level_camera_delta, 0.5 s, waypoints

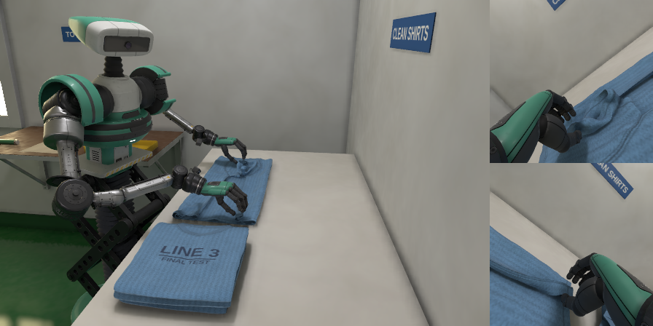R -22 546 1120, 54 84 -8, 83 -54 -13, 28, tips 15 25 124, 21 68 125, 4 68 125, -13 67 121, -28 70 109. L -25 536 1620, 54 84 -9, -83 54 13, 28, tips 15 -25 124, 21 -69 125, 4 -68 125, -12 -67 122, -28 -69 109. Base. Camera 589, 0 32 95, 100 0 0

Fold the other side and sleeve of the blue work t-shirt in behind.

R475493504503500516498t500501500i500500500m500500500r500500500l500500500 L479496502502500518499t500500500i500501500m500499500r500499500l500500500 B500500500
